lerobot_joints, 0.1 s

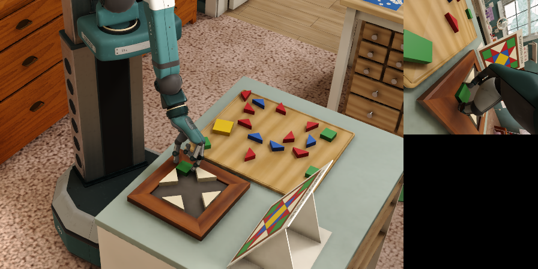R joints 3 39 124 -29 -38, 577 -39 44, 21 -39 -90, 90 44 2, 29, tips 15 16 124, 15 74 126, 7 45 65. Torso joints 644. Base. Camera 1789 -756 1352, -64 41 -65, 51 86 4
{"j1.pos": 3.3, "j2.pos": 39.5, "j3.pos": 124.5, "j4.pos": -29.0, "j5.pos": -38.4, "grip.pos": 30, "thumb_x.pos": 14.6, "thumb_y.pos": 15.9, "thumb_z.pos": 124.1, "index_x.pos": 15.4, "index_y.pos": 74.3, "index_z.pos": 125.7, "middle_x.pos": 6.6, "middle_y.pos": 44.9, "middle_z.pos": 64.5, "t1.pos": 644.3, "forward.pos": 0.0, "left.pos": 0.0, "turn_left.pos": 0.0}

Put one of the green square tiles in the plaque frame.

{"j1.pos": 1.6, "j2.pos": 35.9, "j3.pos": 125.1, "j4.pos": -26.1, "j5.pos": -36.8, "grip.pos": 31, "thumb_x.pos": 14.2, "thumb_y.pos": 16.2, "thumb_z.pos": 124.2, "index_x.pos": 15.4, "index_y.pos": 77.3, "index_z.pos": 125.8, "middle_x.pos": 6.6, "middle_y.pos": 43.9, "middle_z.pos": 69.5, "t1.pos": 644.4, "forward.pos": 0.0, "left.pos": 0.0, "turn_left.pos": 0.0}
